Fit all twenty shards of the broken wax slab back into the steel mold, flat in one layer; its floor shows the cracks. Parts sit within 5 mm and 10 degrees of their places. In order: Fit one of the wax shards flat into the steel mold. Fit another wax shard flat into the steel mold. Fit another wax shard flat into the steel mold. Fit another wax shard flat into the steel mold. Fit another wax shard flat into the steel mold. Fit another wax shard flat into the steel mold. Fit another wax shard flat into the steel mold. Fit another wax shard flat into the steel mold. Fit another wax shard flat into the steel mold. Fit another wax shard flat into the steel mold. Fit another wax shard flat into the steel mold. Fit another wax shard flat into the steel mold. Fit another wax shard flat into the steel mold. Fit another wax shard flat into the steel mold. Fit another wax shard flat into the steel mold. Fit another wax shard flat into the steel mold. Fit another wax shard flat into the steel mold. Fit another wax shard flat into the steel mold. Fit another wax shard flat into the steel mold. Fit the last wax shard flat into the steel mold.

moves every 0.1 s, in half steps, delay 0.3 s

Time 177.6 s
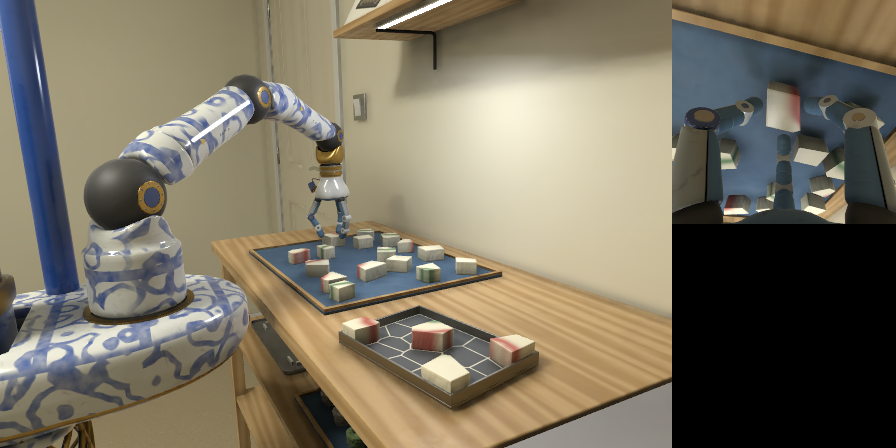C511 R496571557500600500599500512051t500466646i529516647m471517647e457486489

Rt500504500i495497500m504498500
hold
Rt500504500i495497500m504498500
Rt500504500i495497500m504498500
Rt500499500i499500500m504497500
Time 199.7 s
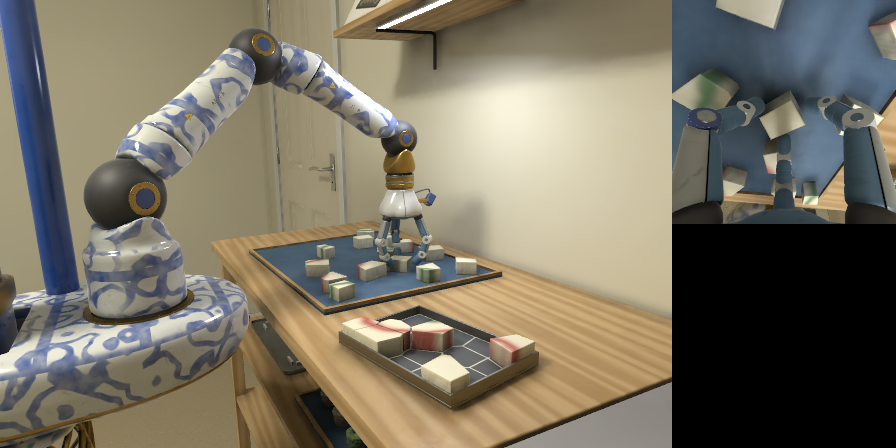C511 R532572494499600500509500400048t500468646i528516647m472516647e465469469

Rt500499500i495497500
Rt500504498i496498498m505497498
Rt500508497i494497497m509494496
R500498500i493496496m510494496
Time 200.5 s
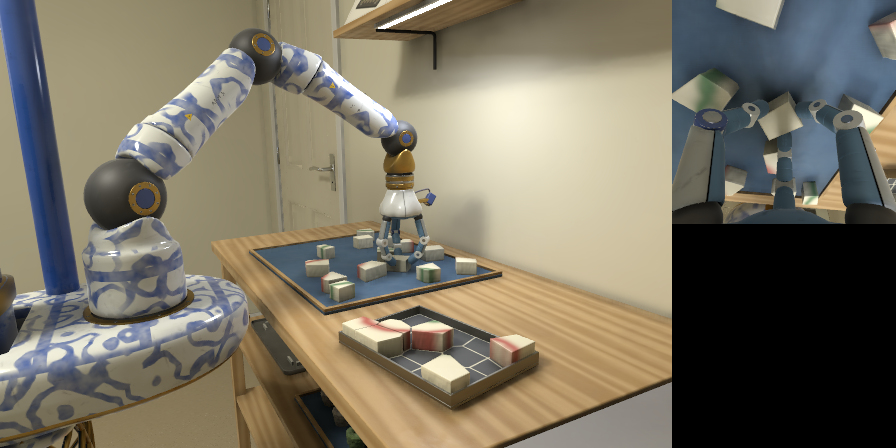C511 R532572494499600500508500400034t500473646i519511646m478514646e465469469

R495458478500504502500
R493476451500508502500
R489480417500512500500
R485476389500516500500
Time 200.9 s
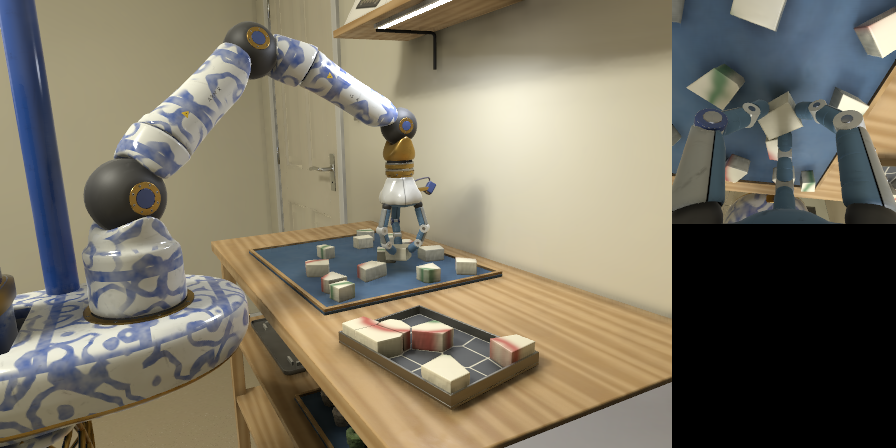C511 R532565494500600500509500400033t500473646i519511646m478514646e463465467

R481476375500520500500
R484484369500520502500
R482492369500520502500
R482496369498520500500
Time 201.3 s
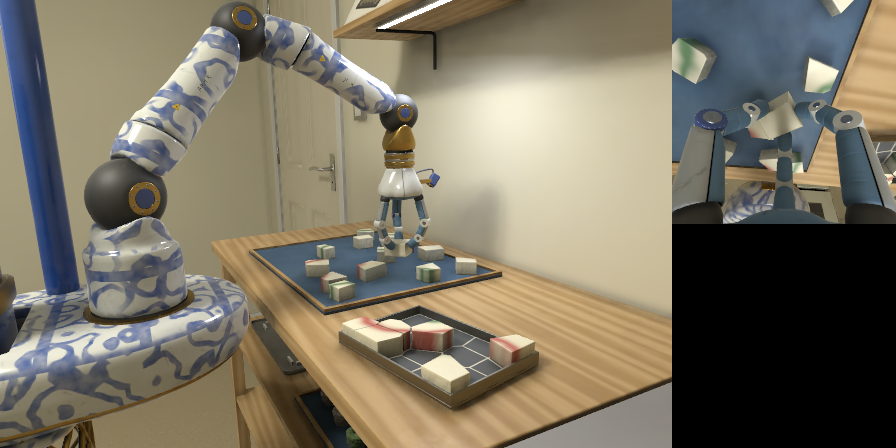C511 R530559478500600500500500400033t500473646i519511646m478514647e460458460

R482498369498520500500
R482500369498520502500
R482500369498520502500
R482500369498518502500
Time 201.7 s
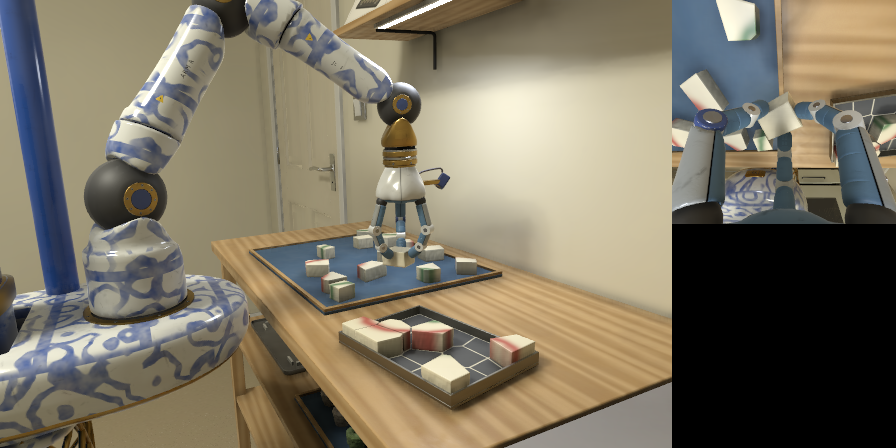C511 R526557451500600501486501401033t500473646i519511646m478514647e457451448

R482504371500518500500
R484508371500520500500
R483510377498520500500
R485510387498516500500
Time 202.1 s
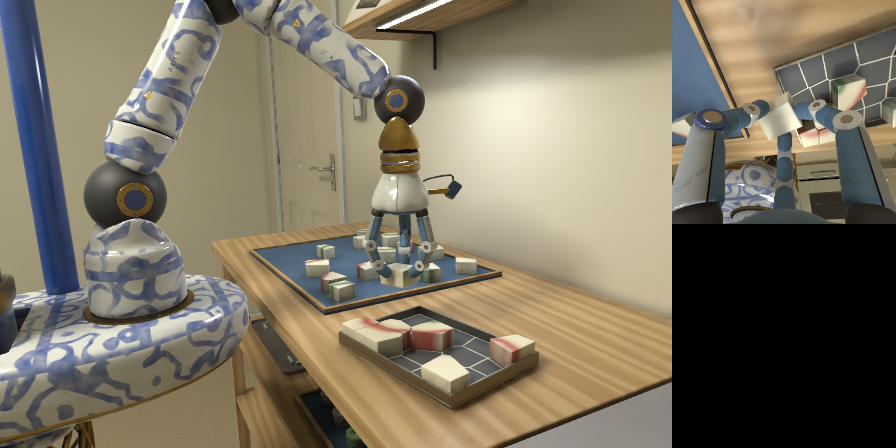C511 R522557423499600501472500404033t500473646i519511646m478514647e457448439

R487508413498512500500
R492506439498510502500
R496502470
hold
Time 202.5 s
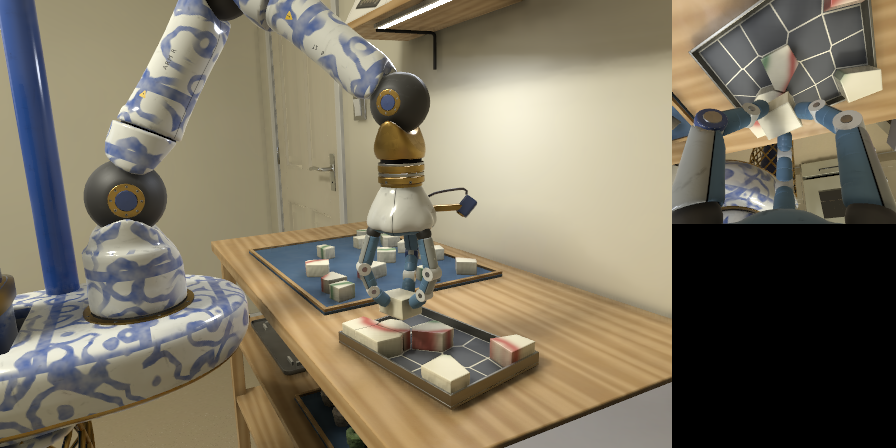C511 R519558400500600501461501408033t500473646i519511646m478514647e462449431

hold
hold
R502512496i495498498m508493496
R504522492502500502500
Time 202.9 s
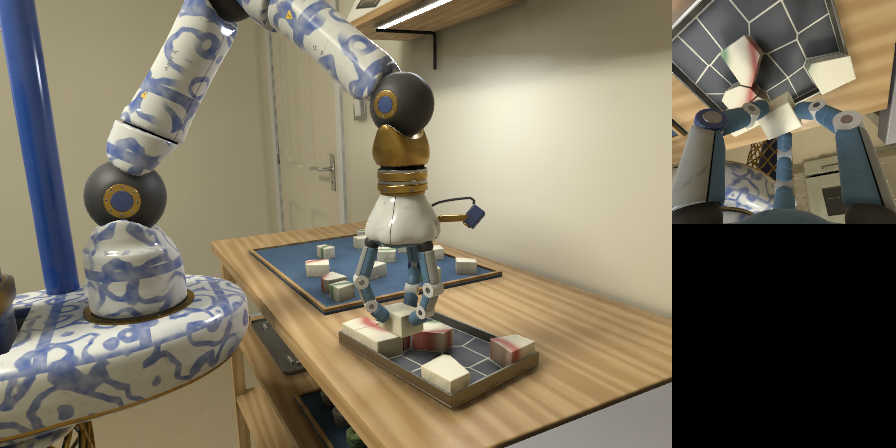C511 R518559389499600501455500410033t500473646i519511646m478514647e464450428

R504524494502500504500
R502520498
R498514500
R498512500
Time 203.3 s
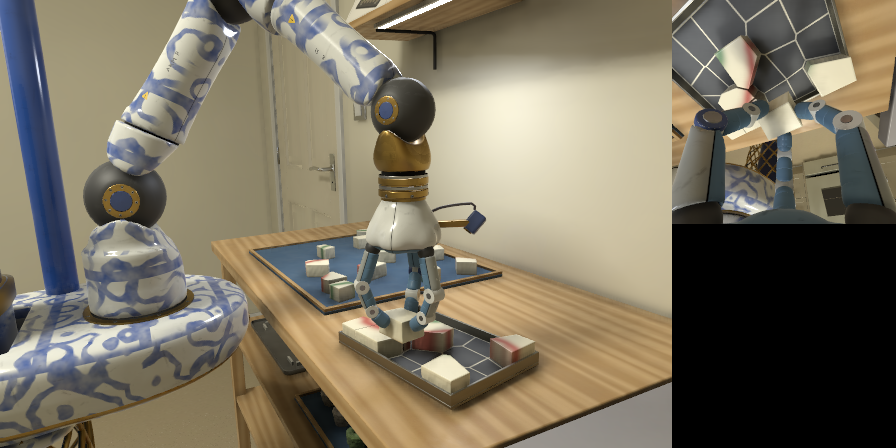C511 R518561389499600500456500410033t500473646i519511646m478514647e466452428

R500514500
R500518500
R500518500
R500516500
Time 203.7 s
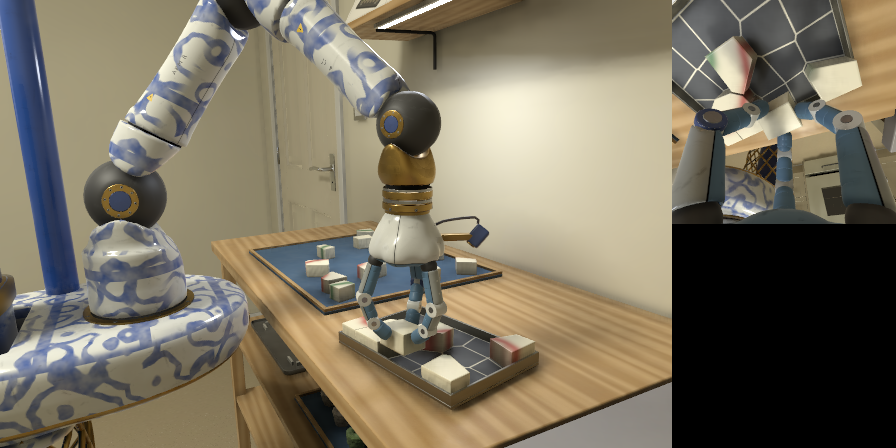C511 R518565388497600501456500410033t500473646i519511646m478514646e469453428

R498514500
R494516502
R496512502
R498508502
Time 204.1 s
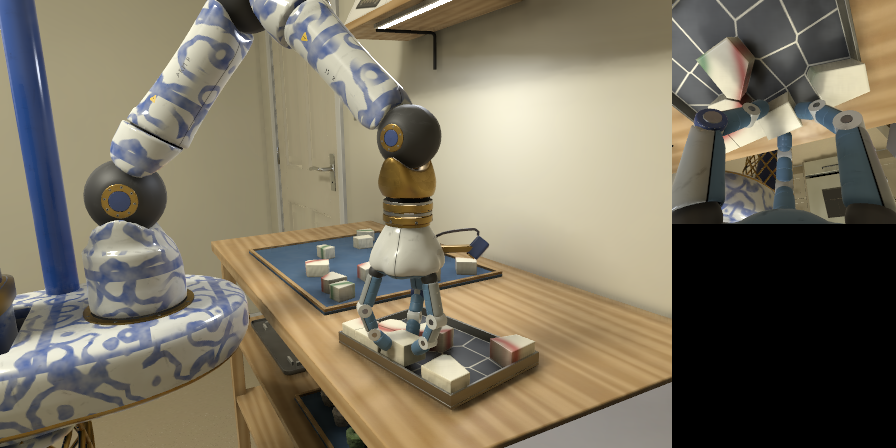C511 R518569389497600501456500410033t500473646i519511646m478514646e471455427

hold
hold
hold
hold
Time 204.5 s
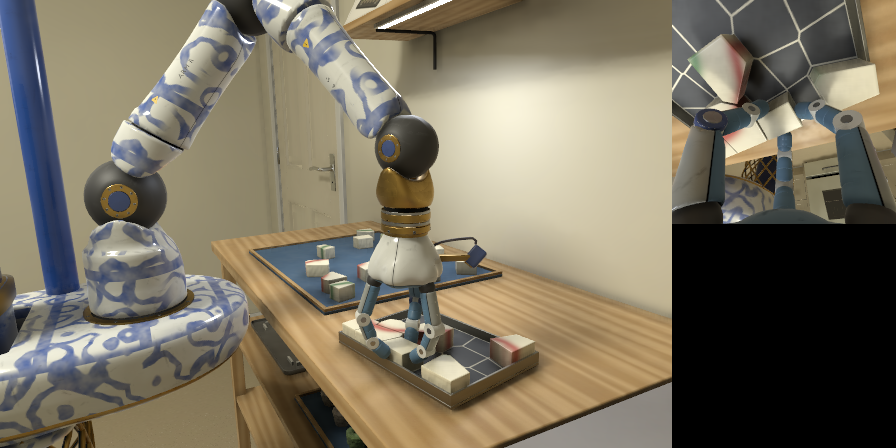C511 R518572389497600501456500410033t500473646i519511646m478514646e472455427

R498498502
hold
R498500500
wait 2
R500500500
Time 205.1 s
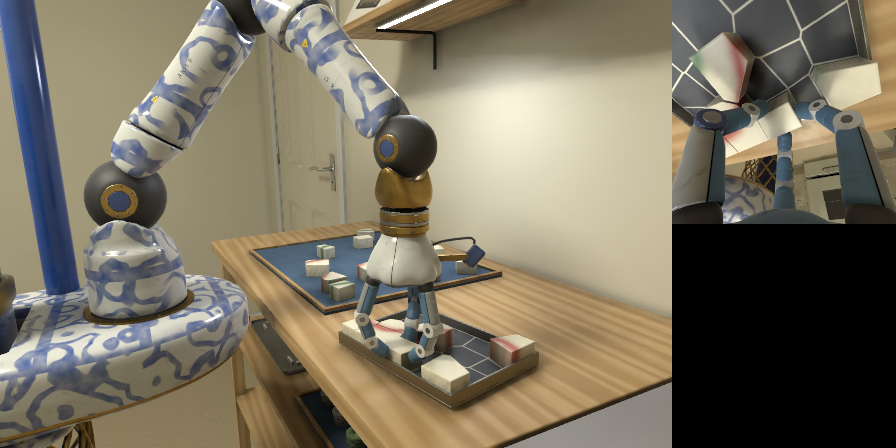C511 R517572389497600501456500410033t500473646i519511646m478514646e472455427

hold
Rt500506498i497498499m506494497
Rt500502499i499499499m502498499
Rt500499500i501500500m499500500
Rt500499500i501501500m499501500
Rt500498500i502501500m499501500
Rt500498500i502502500m498501500
Rt500497500i502502500m498501500
Rt500498500i503502500m498501500
Rt500501500i504502500m498500500
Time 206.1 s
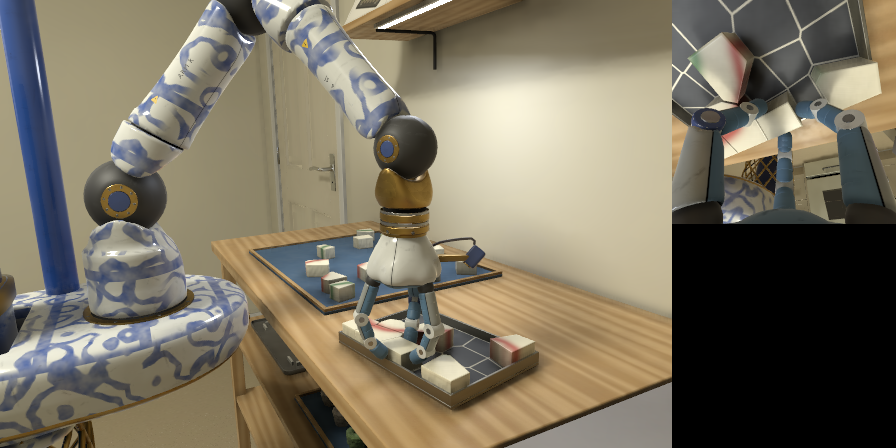C511 R517572389497600501456500410037t500471647i521511646m477515647e472455427

R500496500t500501500
R500490500i503502501
R500472500
R498460500
R498470500
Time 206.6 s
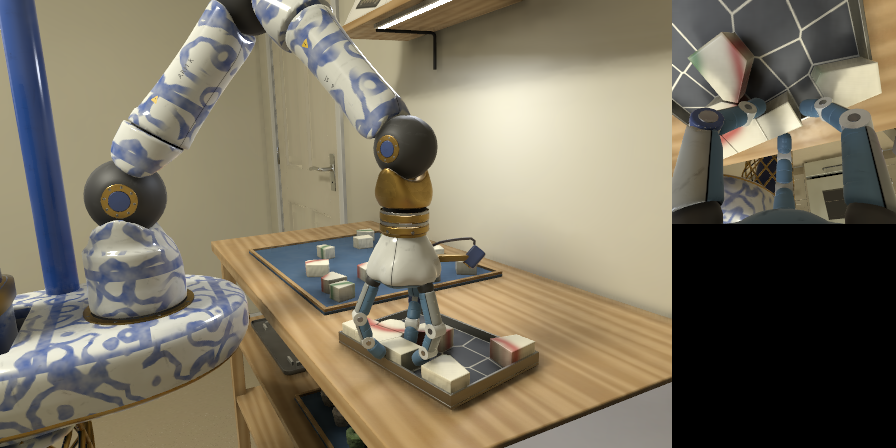C511 R517572389497600501456500410043t500470647i525514646m474515647e472455427

R500488500
hold
R500500500
hold
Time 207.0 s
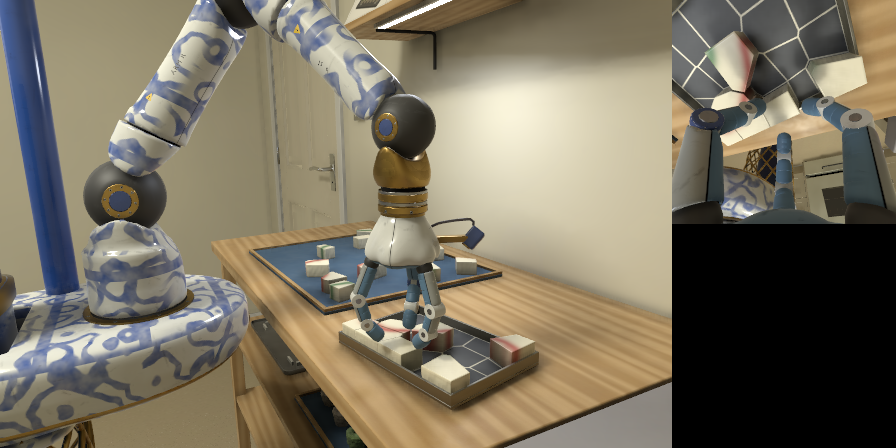C511 R517566389497600501456500410045t500470647i526515647m474515647e468453428

hold
B500503500
B500511500
B499522500
B498533501
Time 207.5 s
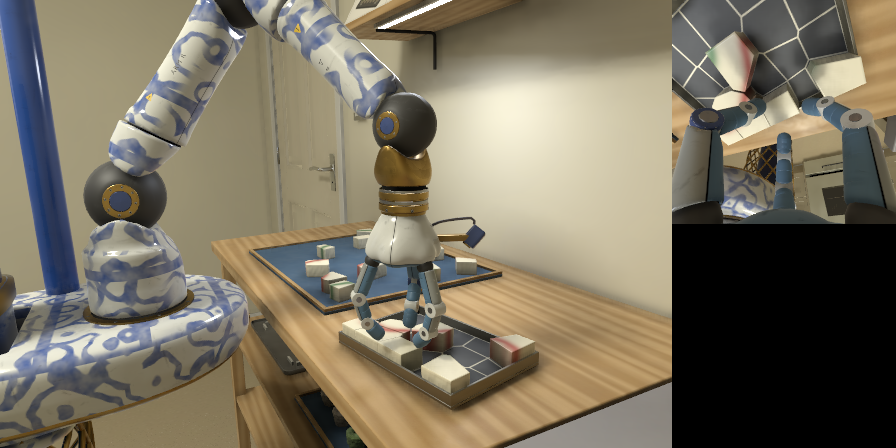C511 R517565389497600501456500410045t500470647i526515647m474515647e468453428

B498541501
B498546501
B497549501
B497546501
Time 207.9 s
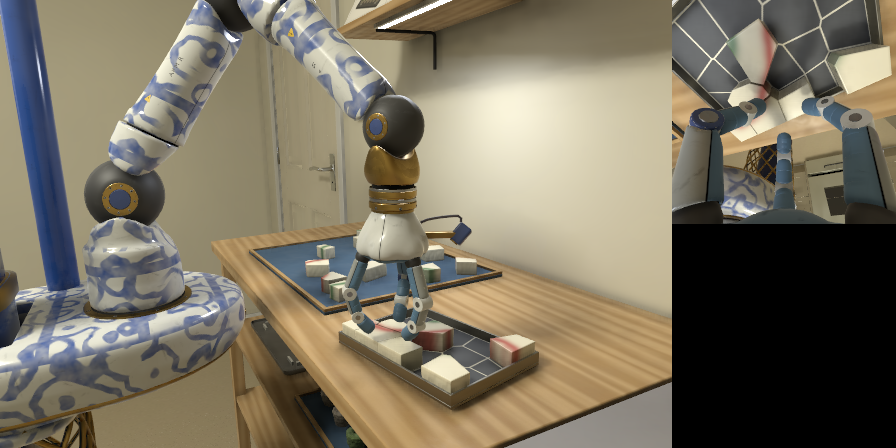C511 R514565397497600501456500410045t500470647i526515647m474515647e464453435

B498542500
B498533500
B499523501
B499511501
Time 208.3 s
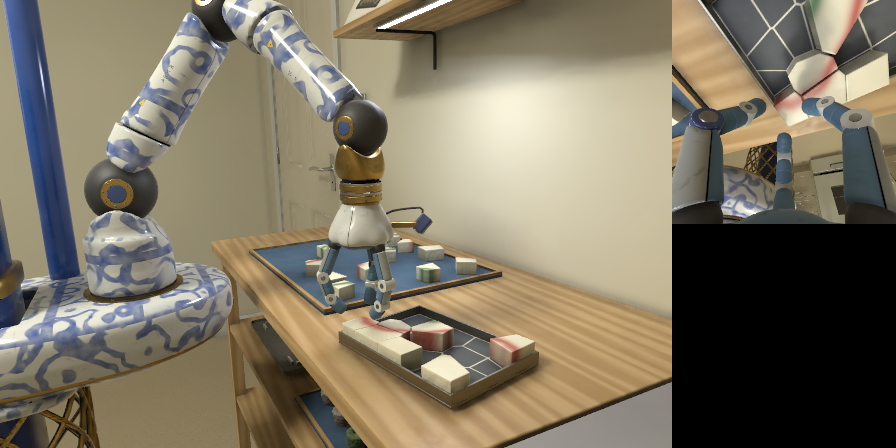C511 R505565414497600501456500410045t500470647i526515647m474515647e455453453

hold
hold
hold
hold
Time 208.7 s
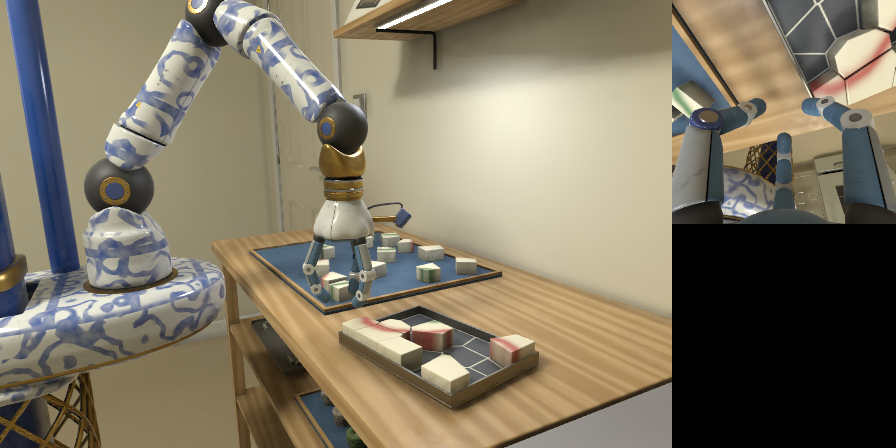C511 R500565424497600501456499410045t500470647i526515647m474515647e451453462

hold
R503498522500496500500
R507496549500492500500
R511492583500488500500
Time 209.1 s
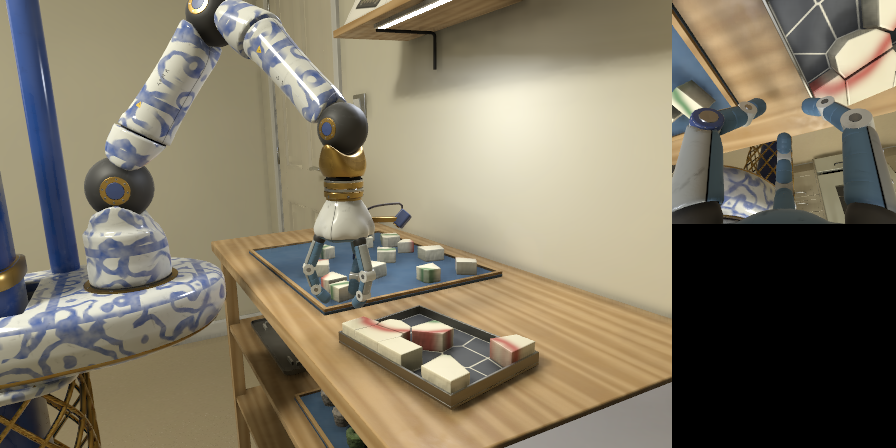C511 R500565423497600501456500410045t500470647i526515647m474515647e451453462

R516490609500484500500
R519488625500482500500
R518488629502480498500
R519490627502480498500
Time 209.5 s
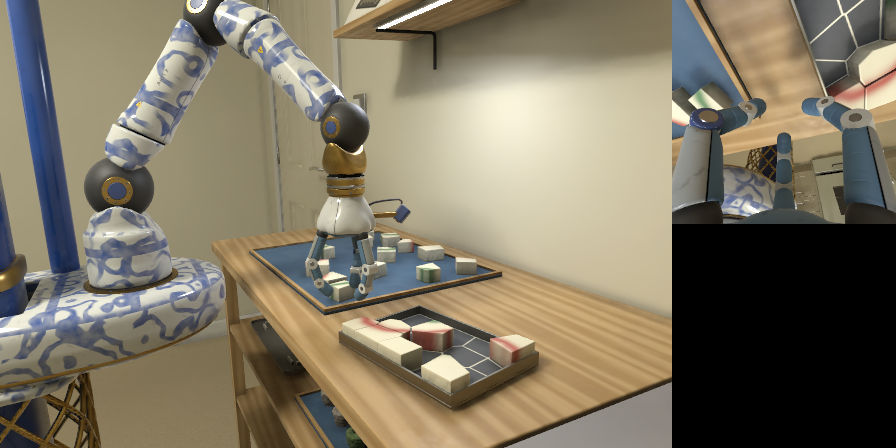C511 R502565433497600501461500408045t500470647i526515647m474515647e448452466

R519494627502480500500
R518498629500480500500
R518500631500480500500
R516500629502480498500
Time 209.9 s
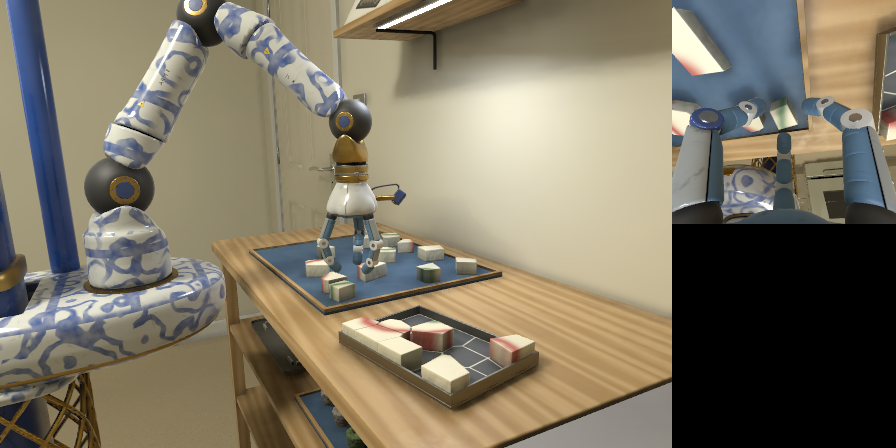C511 R505562459498600500474500403045t500470647i526515647m474515647e443450474

R518500629502480498500
R518500629502480498500
R519500627502482500500
R518500629502480500500
